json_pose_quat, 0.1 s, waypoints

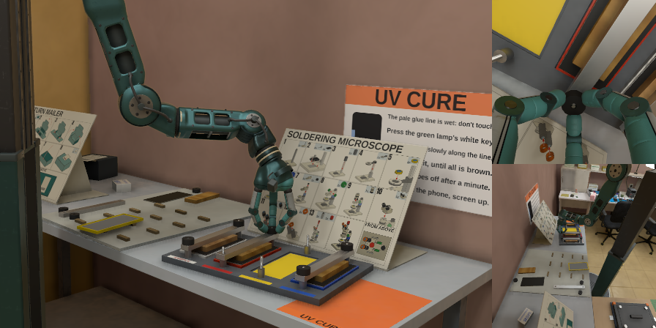R 484 1 63, 0 1 -100, -75 66 1, 21, tips 0 -20 152, 16 9 152, -16 9 151. Base. Camera 237 -1385 467, 13 98 -18, 99 -13 2
{"arm": {"position": [0.484, 0.001, 0.063], "rotation": [0.003, -0.412, 0.911, 0.004], "gripper": 0.021, "thumb": [0.000, -0.020, 0.152], "index": [0.016, 0.009, 0.152], "middle": [-0.016, 0.009, 0.151]}, "base": [0.000, 0.000, 0.000]}

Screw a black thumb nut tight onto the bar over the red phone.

{"arm": {"rotation": [0.001, -0.013, 1.000, 0.000], "gripper": 0.006, "thumb": [0.000, 0.001, 0.140], "index": [-0.009, -0.005, 0.133], "middle": [0.010, -0.006, 0.134]}}
